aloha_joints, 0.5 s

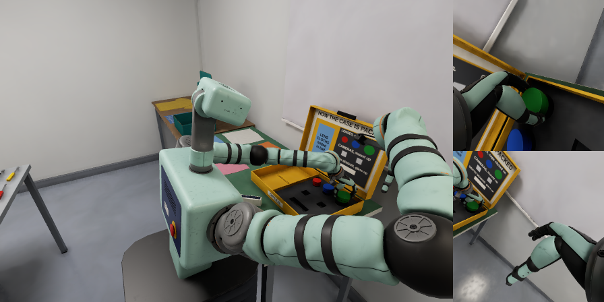R joints 143 92 -109 113 -108 83 -156, 484 -284 1181, 0 0 -100, 100 0 0, 81, tips 13 -10 103, 18 89 104, 3 90 105. L joints 82 15 -54 46 67 -67 39, 684 -11 880, 2 5 -100, -90 43 0, 55, tips 12 -5 104, 18 -72 106, 3 -73 105. Torso joints 221. Base. Camera -116 -555 1556, 36 81 -46, 90 -43 -4
[1.423, 0.261, -0.935, 0.811, 1.176, -1.169, 0.678, 0.68, 0.012, -0.005, 0.104, 0.018, -0.072, 0.106, 0.003, -0.073, 0.105, 2.503, 1.603, -1.905, 1.972, -1.877, 1.452, -2.720, 1.00, 0.013, -0.010, 0.103, 0.018, 0.089, 0.104, 0.003, 0.090, 0.105, 0.221, 0.000, 0.000, 0.000]

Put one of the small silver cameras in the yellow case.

[1.440, 0.278, -0.920, 0.842, 1.197, -1.217, 0.698, 0.90, 0.013, 0.004, 0.105, 0.018, -0.082, 0.106, 0.003, -0.082, 0.105, 2.503, 1.604, -1.905, 1.972, -1.878, 1.453, -2.720, 1.00, 0.013, -0.010, 0.103, 0.018, 0.089, 0.104, 0.003, 0.090, 0.105, 0.221, 0.000, 0.000, 0.000]
